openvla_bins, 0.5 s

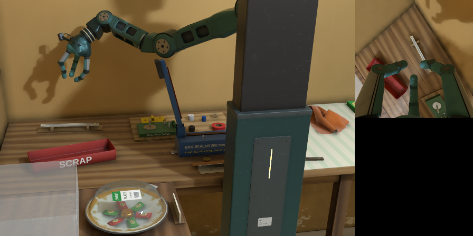R -400 -160 1897, -35 87 34, 76 6 65, 33, tips 0 -25 153, 22 12 152, -22 12 152. Base. Camera 834, 1 -92 -39

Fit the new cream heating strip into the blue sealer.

128 160 142 128 128 128 59 128 128 128 128 128 128 128 128 128 128 128 128
